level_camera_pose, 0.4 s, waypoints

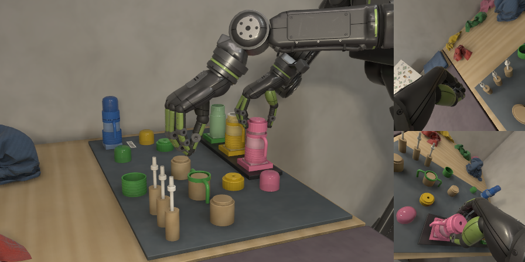R 158 327 1191, -2 100 3, -100 -1 -5, 46, tips 15 14 124, 21 76 125, 4 76 125, -13 67 121, -28 70 109. L -17 255 779, 0 100 1, 98 0 18, 0, tips 15 -41 124, 22 -51 126, 4 -50 125, -12 -51 121, -28 -53 110. Base. Camera 470, 0 28 96, 100 1 0
R539582548498600503400499495046t500500500i500500500m500500500r500500500l500500500 L496564445500600501598500518000t500500500i500500500m500500500r500500500l500500500 B500500500

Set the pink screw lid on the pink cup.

R540582548499600504401498514031t504540488i499477494m501485496r500498499 L496564445499600500598501518000t500496499i500503499m500500501
